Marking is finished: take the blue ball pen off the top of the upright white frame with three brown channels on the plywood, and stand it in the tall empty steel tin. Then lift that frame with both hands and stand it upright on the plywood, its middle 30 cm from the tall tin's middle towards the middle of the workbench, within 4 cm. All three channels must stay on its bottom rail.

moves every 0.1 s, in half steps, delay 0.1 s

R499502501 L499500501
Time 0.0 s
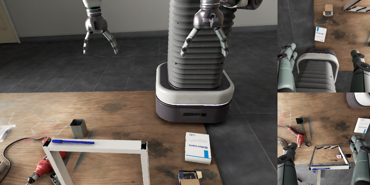C531 R449564452500600500600500491126t500425646i512574647m488574647e433470539 L553559411500600500400500510126t500575645i512426647m488426647e613524479

R499508501 L499508501
R499516501e497510494 L499516501e513520502
R497520503e500518497 L499520501e513528502
R499512501e501514499 Le513522502
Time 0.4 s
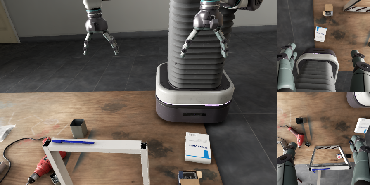C531 R449567452500600500600500490126t500425646i512574647m488574647e433471539 L553562411500600500400500510126t500575645i512426647m488426647e613525479

L496496498
hold
L500502503
R497504500
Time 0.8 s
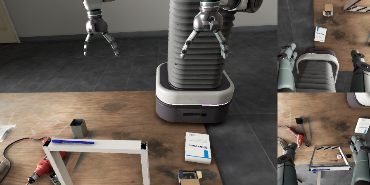C531 R449567452500600500600500490126t500425646i512574647m488574647e433473540 L552561411500600500400500510126t500575645i512426647m488426647e613527478

hold
hold
R499502501
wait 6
R499502490503494500500t500501500i500499500m500499500 L500500500497508503500t500498500i500502500m500502500e534508493
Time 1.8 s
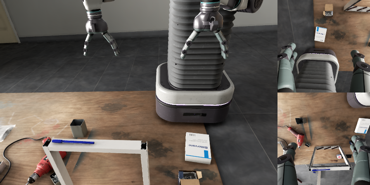C531 R449567452500600500600500491126t500425646i512574647m488574647e433473540 L553562411500600500400500510126t500575645i512426647m488426647e613527478

R499502479504486502500t500507500i500493500m500493500 L503500497494516505500t500493500i500507500m500507500e553512483
R501502469507478502500t500512500i500488500m500488500 L510502493493524507500t500488500i500512500m500512500
R501502463510474502500t500511500i500489500m500489500 L512500492491530508500t500489500i500511500m500511500
R500502467508476503500t500509499i500490499m500490499 L509500495491528508500t500491500i500511500m500511500
